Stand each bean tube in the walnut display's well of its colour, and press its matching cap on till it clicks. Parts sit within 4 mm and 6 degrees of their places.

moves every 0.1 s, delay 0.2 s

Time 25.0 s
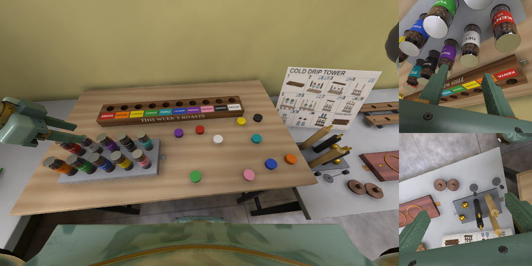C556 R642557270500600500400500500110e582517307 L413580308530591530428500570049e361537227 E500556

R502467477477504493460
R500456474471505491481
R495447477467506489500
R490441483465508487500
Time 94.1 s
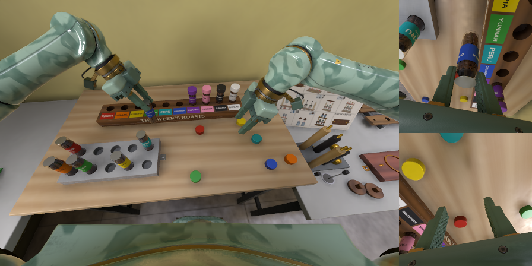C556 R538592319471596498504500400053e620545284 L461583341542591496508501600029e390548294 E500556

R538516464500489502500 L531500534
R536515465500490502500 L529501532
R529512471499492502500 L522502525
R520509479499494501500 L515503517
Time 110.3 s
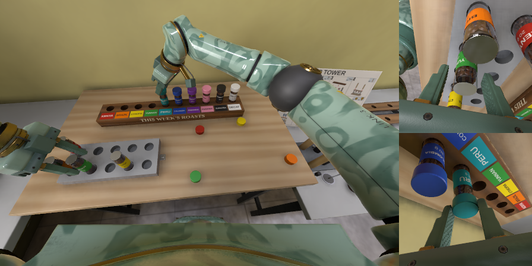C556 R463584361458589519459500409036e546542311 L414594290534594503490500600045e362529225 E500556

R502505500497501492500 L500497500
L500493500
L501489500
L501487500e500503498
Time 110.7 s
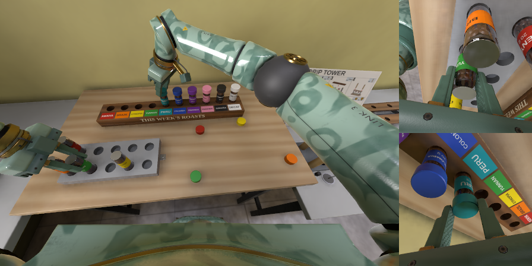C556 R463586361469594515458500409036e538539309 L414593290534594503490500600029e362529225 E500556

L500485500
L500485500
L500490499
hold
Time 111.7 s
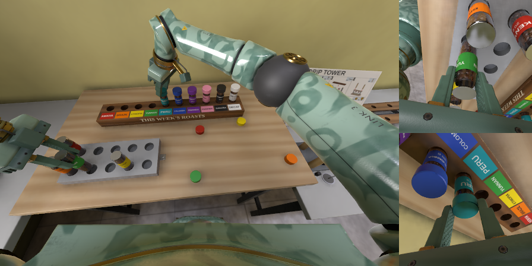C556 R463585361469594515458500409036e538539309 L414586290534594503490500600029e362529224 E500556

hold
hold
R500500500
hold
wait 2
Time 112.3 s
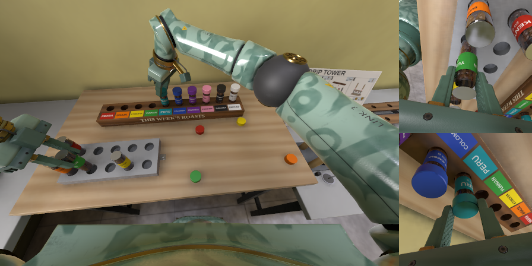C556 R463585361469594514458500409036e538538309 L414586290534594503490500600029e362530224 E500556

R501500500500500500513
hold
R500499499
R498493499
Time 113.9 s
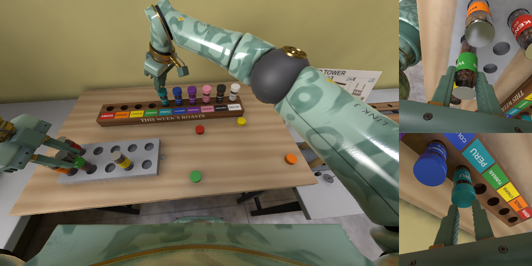C556 R462581361469594514458500409013e536536308 L414586290534594503490500600029e362530224 E500556

hold
R500502499
R500505499
R501508500
R501509500
R501512500
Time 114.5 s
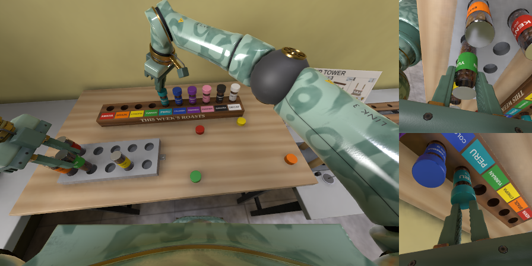C556 R462583361469594514458500409013e536537308 L414586290534594503490500600029e362530224 E500556

R500516500499500500500
R500517500
hold
hold
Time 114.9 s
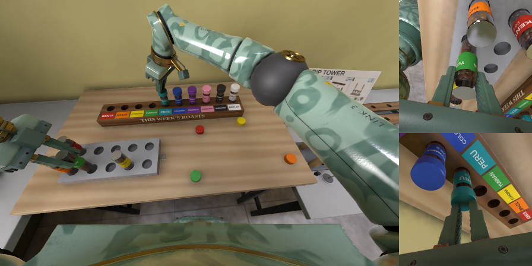C556 R462583362468594515459500409013e536538309 L414586291534594504490500600029e362530225 E500556

R500507500 L503498508
R501498499499500499540 L507496515
R504491494499498499540 L512495523
R509486486500497499522 L516495529
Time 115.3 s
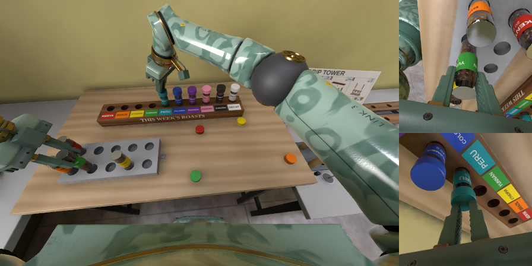C556 R462583361468594515458500409016e537537309 L415586292534594503490500600029e362531228 E500556

R517487474500495499500 L519495534
R523494464499492499500 L520496537
R526502458499491498500 L520497538
R527509455499491498500 L519497537
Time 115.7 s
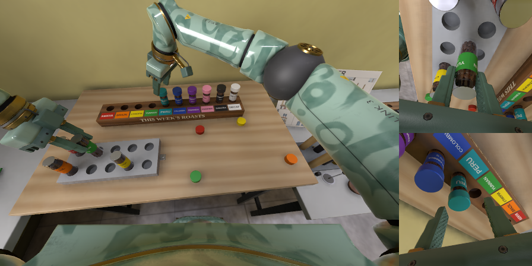C556 R467579353469594513464501407054e550536312 L422584305534594503490500600029e362537246 E500556

R526514454499491498500 L519497537
R526516454499490498500 L520497537
R525518454498490498500 L520498538e518505540
R525519453498490498500 L519498538
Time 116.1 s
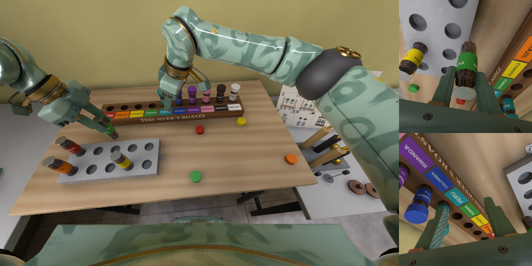C556 R478583335470595509476502403054e566539312 L430583321535594503490501600029e368542265 E500556

R524519453499491498500 L519498538501500501500
R523518453499491499500 L520498537
R521518452499490499500 L519498537
R520518451499490498500 L519499537
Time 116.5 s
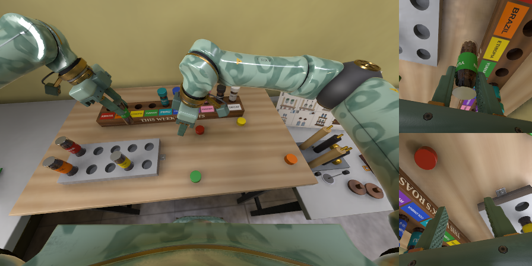C556 R488591316471596504490501401054e577545310 L439583337534594503491501600029e378544281 E500556

R516518451499491498500 L518500536
R512517453499491498500 L516501533
R506514461499493498500 L513502526
R501510472499495499500 L508502518
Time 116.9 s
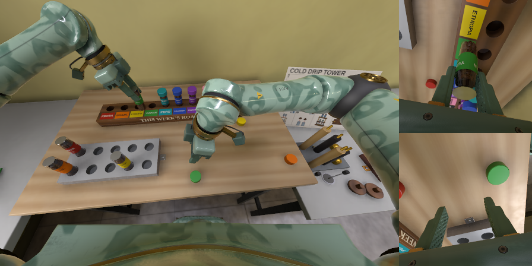C556 R495598296473596500503501400054e582550308 L447583352534594502491501600029e389544294 E500556

R500505485 L503501509
R500501494
hold
hold
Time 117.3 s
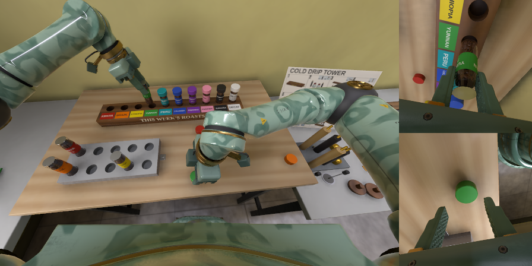C556 R496602286474597498509500400054e580552308 L450584359534594503490500600029e394545297 E500556

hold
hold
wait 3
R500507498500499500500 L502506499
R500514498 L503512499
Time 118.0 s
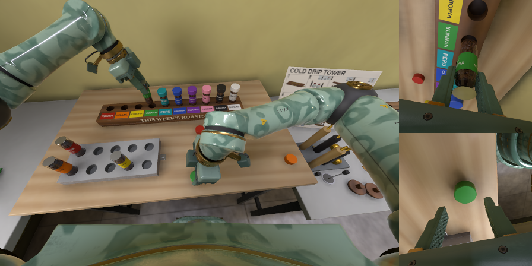C556 R496602286474597498509500400054e580552308 L450584359534594503490500600029e393545297 E500556

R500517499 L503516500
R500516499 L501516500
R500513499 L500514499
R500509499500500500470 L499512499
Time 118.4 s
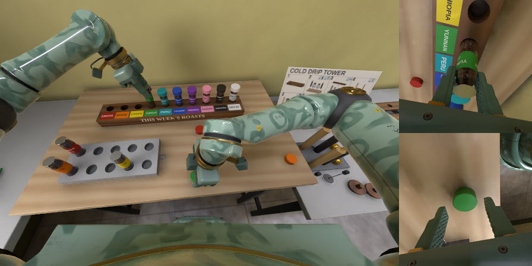C556 R496608285474597497510500401054e580556307 L451590359534594503490500600029e394548297 E500556

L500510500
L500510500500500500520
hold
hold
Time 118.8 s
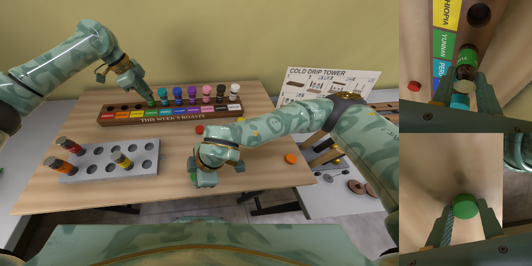C556 R496611286474597497510500401036e580558307 L451593360534594504490500600029e394550297 E500556

hold
hold
L500499499
hold
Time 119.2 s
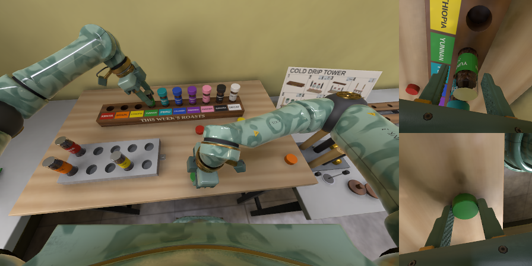C556 R496611285474597497510500401036e580557307 L451595359534594503490500600049e394551296 E500556

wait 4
R500501499
hold
hold
R502494505500502500500 L500489499
R504487514500503501500 L501477499
R507482527501505502500e517485499 L504468495
R510480538501508503500 L509468489
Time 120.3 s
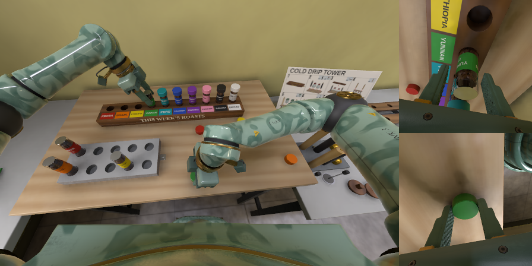C556 R497609287474596498508500400036e582556306 L451592359534594503490500600049e394548296 E500556

R511478544501509504500 L517477478
R512478545501509504500 L525488468
R512478546501510503500 L530495460
R512478546501510503500 L533498457
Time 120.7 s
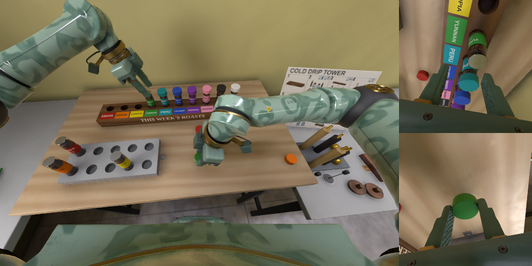C556 R501601303469595502498501400036e591550304 L456581352534594504490499600049e392544296 E500556

R512478545501509504500 L535500456
R512478545501509504500 L536500455499501500500
R512478546501510503500 L535500455
R512478546501510503500 L535499456
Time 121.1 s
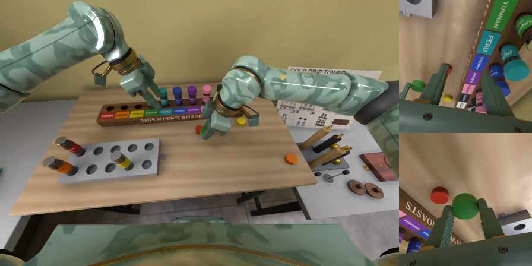C556 R506591323465593507484501401036e596546303 L470580335534594504490499600049e392543296 E500556

R512478545502510504500 L535500456
R513479545502509504500e499488502 L535499455
R512482544501509503500 L534499456
R511486542501509503500 L533499458
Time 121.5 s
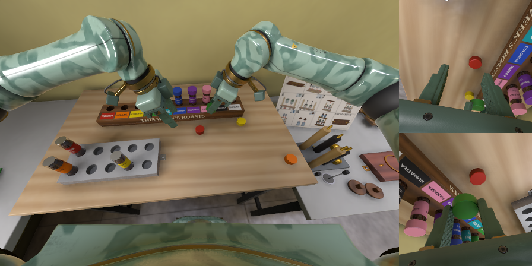C556 R511582342461591513470501405036e597542303 L485580316533594504491499600049e398540300 E500556

R509492534501507503500 L527500466
R507497525501505502500 L519500476
R503499513501503501500 L510499487
R500499504 L503499495
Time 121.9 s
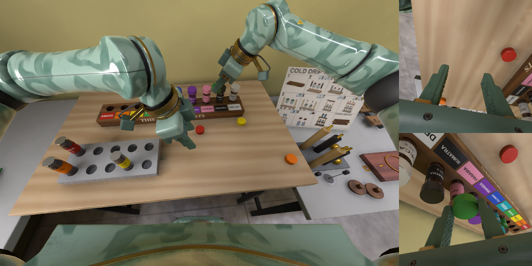C556 R516577359459589517459499409036e594540305 L497579300533594504491500600049e408537306 E500556

hold
R500500499 L500500500500501500500
hold
hold
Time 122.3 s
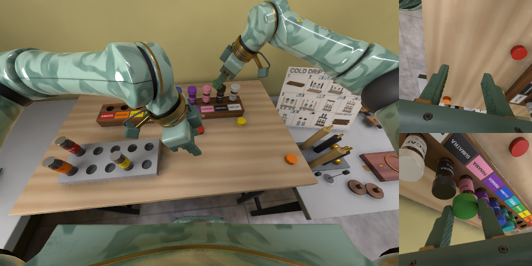C556 R516577361459589519458500409036e594540305 L499579298534594503491500600049e409537306 E500556

B500501501
B500508505
B500520514
B499534523
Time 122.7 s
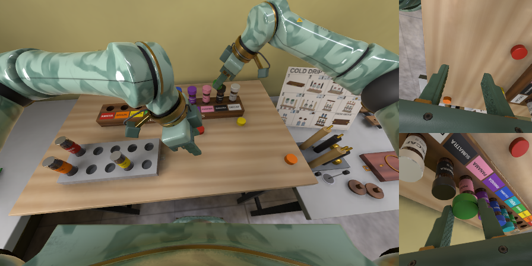C556 R516577361459589519458500409036e593540305 L499579298534594503492500600049e408537306 E500556

B499545531
B499551536
L499499499 B499553537
B498551535
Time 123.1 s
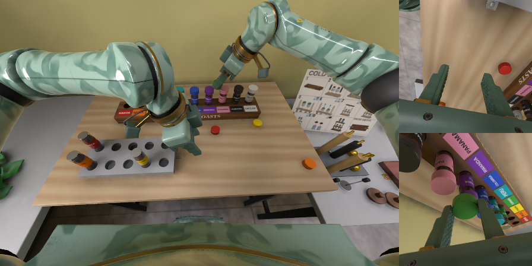C556 R516577361459589519458500409036e590540306 L499579298534594503492500600049e405537305 E500556

B499544530
B499533523
B500519513
hold
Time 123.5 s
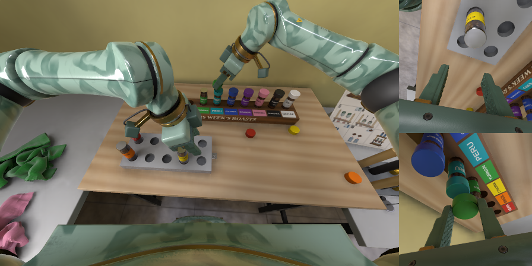C556 R516577361459589519458500409036e593540305 L499579298534594503492500600049e408537306 E500556

hold
hold
hold
hold
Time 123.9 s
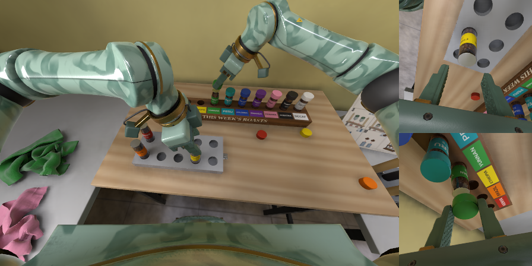C556 R516577361459589519458500409036e593540305 L499579298534594503492500600049e408537306 E500556

hold
hold
hold
hold
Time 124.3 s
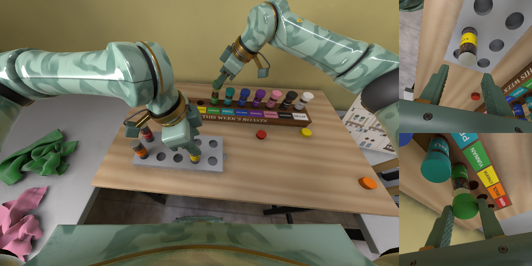C556 R516577361459589519458500409036e594540305 L499579298534594503492500600049e409537306 E500556

R500506501 L499507499
R501512503 L498515499
R501512502 L498523499
R499509500 L499526499
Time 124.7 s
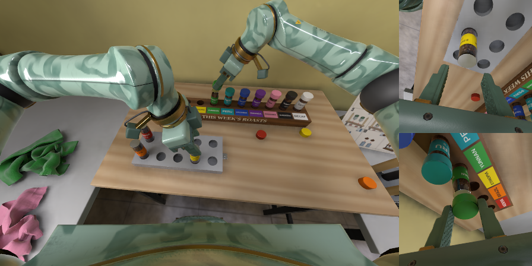C556 R516580362459589519458500409036e594542305 L498582298534594503492500600049e408539306 E500556

R497506500 L500523499
R495503502500500499500 L500517499
R496502502498500495500 L500511500
R498504500495500490500 L500508499500500499471
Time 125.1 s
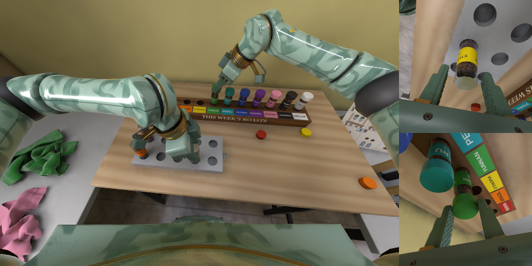C556 R515583362459589519458500409036e592543305 L498592298534594503492500600049e408547305 E500556

R500506499494500487500 L500504499
R501507499495500488500 L500500499500500500500
R501505499497500492500 L500497500
L500494500
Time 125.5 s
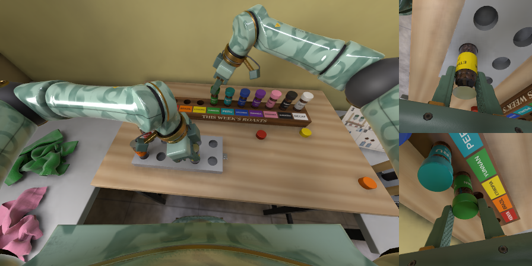C556 R515585362474596512458500409036e584538309 L499594298534594503492500600029e408549304 E500556

L500490499
L500487499
L500485500
L500484500
